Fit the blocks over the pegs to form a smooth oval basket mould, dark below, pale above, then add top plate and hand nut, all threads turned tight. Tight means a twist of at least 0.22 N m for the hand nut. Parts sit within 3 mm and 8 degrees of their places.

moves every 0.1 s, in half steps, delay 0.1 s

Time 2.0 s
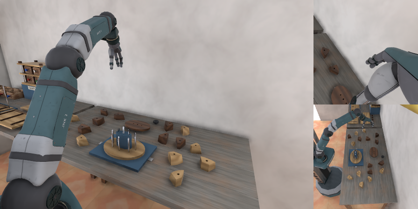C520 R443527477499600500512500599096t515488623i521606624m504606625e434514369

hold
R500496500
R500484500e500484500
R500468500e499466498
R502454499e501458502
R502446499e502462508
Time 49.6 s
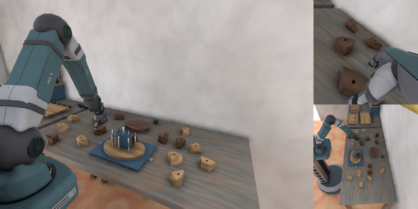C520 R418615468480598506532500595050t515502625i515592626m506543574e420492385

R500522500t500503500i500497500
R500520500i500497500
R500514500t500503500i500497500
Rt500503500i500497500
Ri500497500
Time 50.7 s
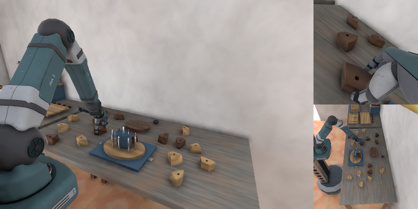C520 R418619468480598506532500595035t514511625i515580626m506543574e420495388

Rt500503500i500495500
Rt500503500i500494500
Rt500499500i500498500
Rt500504499i500495499m500500499
Rm500500497
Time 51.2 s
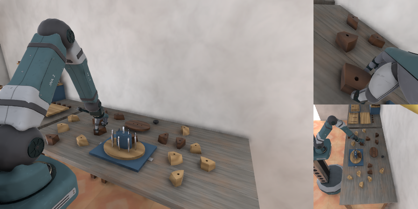C520 R418619468480598506532500595032t515513625i515575626m506543574e420495388

Rt500506499i500495499
Rm500500497
Rm500500497
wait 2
R500500500501496497500
R500500500499492494500
R498500501497488490500
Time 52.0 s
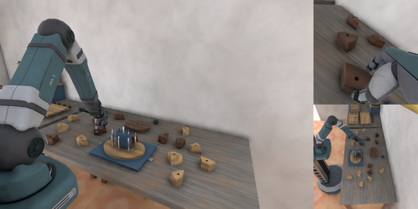C520 R418620468481598506531500595031t515513624i515575625m506543569e420495388

R498500501496482488500
R498500501497480486500
R498500501497480486500
R498502501497484490500
R498502501499490494500
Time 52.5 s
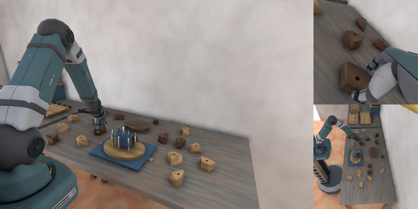C520 R418620468492600502516499599031t515514624i514575625m506543569e419495388

hold
R499500498499498498500
hold
hold
Rt500507500i501493499
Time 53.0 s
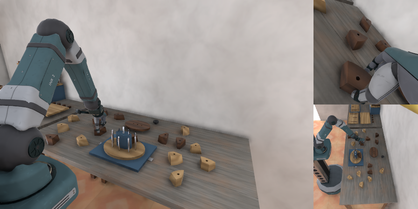C520 R418620468495600501511500599031t515514624i514575625m506543569e419495388

Rt500512499i502488498m500501499
Rt501517498i503483497m500500497
hold
R502494499499498498500t501517498m500500497
R504486498498496496500i501484497m500501497
R508478494494490492500
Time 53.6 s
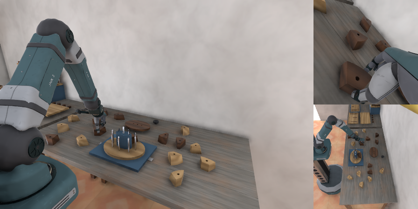C520 R418619467495600500511500599029t515514624i516574625m506544566e419495388

R513470489488482486500
R519464484481472480500
R525460479477464476500
R527462473474458475500
R527462473474454475500
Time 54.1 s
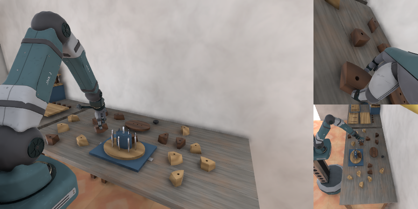C520 R423611464511599489491512599030t515515624i515574626m506545563e420490382

R526464471473452478500
R528464471472452480500
R527464469472450485500
R527464469473450486500
R526464467474448488500
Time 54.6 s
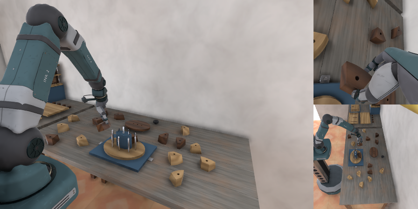C520 R431601455537590477455540580030t515515624i515574626m506545563e421487377

R526464467473448491500
R525464465472448494500
R525466465474448497500
R524470463473446500500
R524474463474446502500
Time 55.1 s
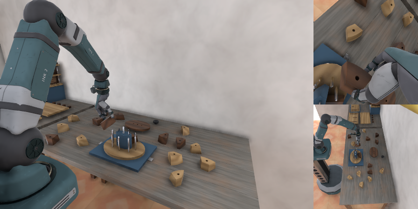C520 R438591446555581480429558539030t515515624i515574626m506545563e422485374

R524476463474448506500
R523480462475448508500
R522486463475448512500
R522490463476450514500
R521490461476450519500
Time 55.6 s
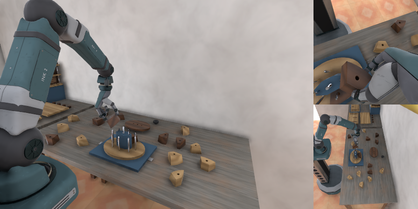C520 R445586436558581490418556486030t515515624i515574626m506545563e424485373

R519490462477450520500
R519490462478450524500
R517492463478452529500
R517492463479454530500
R517498463481458534500
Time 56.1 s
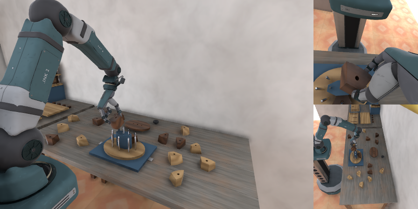C520 R450583426542590496427532440030t515515624i515574626m506545563e427485373

R516508465483462533500
R513518471486468531500
R507526479490476525500
R505528484494484519500
R502524490496490511500
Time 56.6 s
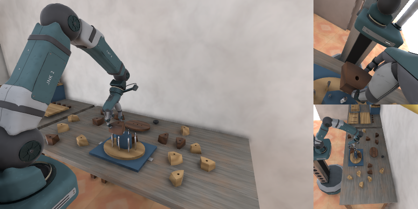C520 R454587417516598493445503416030t515515624i515574626m506545563e432488376

R500516496
R500508500
hold
hold
hold
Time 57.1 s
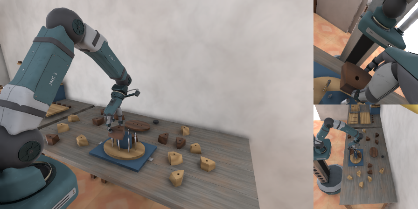C520 R454591416512599492449499414030t515515624i515574626m506545563e434489378

R497500499
R495502498
R495506498
R495508498
R496510497500498500500
R497510499
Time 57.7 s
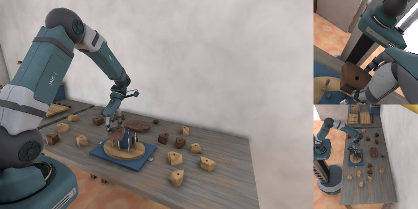C520 R453592416512599492449500414030t515515624i515574626m506545563e433489378

R500510500
R501512502
R500512500
R500510500
R500510500
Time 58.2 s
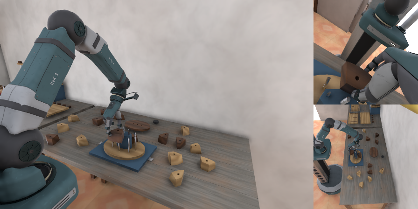C520 R453595416512599493450500414030t515515624i515574626m506545563e434490379

R500510500
R500512500
R502510499
R502508499
R500506500
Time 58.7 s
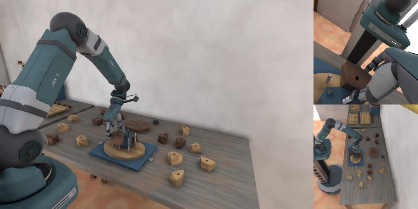C520 R453598416512599493450500414030t515515624i515574626m506545563e434491381

hold
R500504500500500500500
hold
hold
R504502509
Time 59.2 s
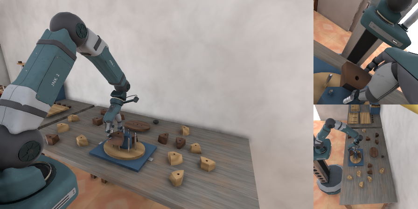C520 R453598416512599493449501414030t515515624i515574626m506545563e434491381

R510502515
hold
R504504509t502512498i502480496
hold
hold
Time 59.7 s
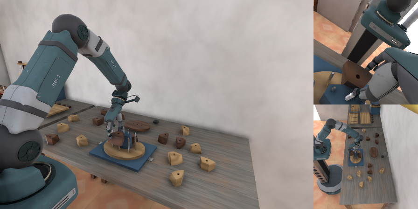C520 R454598417512599493449499414028t515519624i515579626m506545563e435492382

R503506505505500497500t501508499i502484498
R502506504511500495500t500503500i500494500
R501508502519500493500t500498500i500501500
R501510502524500490500
R501512497526500489500
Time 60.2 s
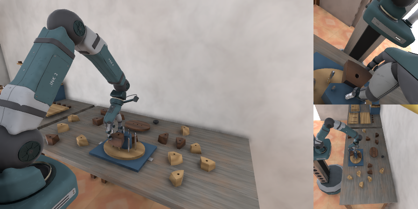C520 R454599417515599502450510414029t515520624i514582626m506545563e434490379

R500512496528500489500t500502500i501496499m500499511
R500512496529500490500t500509499i501490499m500499508
R500512496527500491500t500508499i501491499m500500504
R499512494526500489500t500506500i501493500
R497512495526500489500m500500498
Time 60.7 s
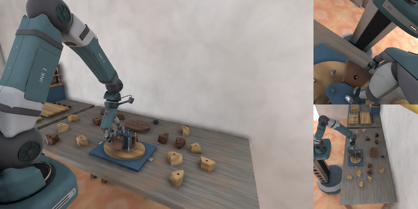C520 R454601417524593527451535420027t515521624i515582625m506544570e430483368

R497514495526500489500t500494500i500495500m500500504
R499514494526500489500t500494500i500494500
R499512494527500491500t501494500i500493500m500500504
R500510496527500491500t501496500
R498510496527500491500i501492500
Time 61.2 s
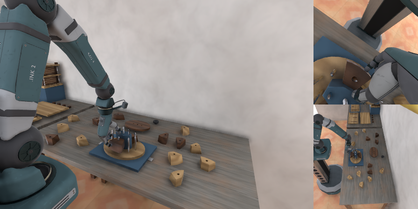C520 R453604415532582548455557431033t515514624i515581625m506544574e426478358

R498512496529500490500t500501500
R500512496526500489500t500502500i501492500
R501512497522500491500
R501516502515500495500i500492500
R503518505t500501500
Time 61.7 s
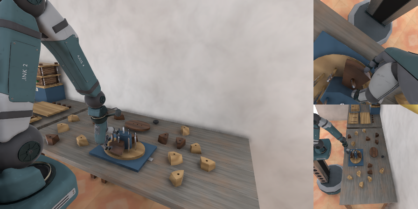C520 R452606413538567563460574445032t515515624i515579626m506544574e424476351

R504516509504500498500i500492499
R504512509
R505508511
Rt500501500
hold
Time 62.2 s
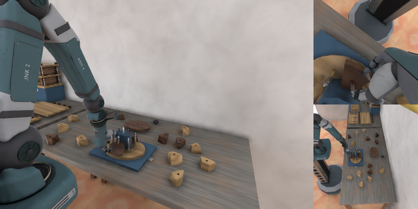C520 R452609413538567564461574446029t515515624i515576625m506544574e425477354

Ri501496500
Rt500495500i500503501
R505502511t500493500i500505501
R505500506t500494500i500505501
R503492501i501503500
R501484497i501502500
R501472497500500500500
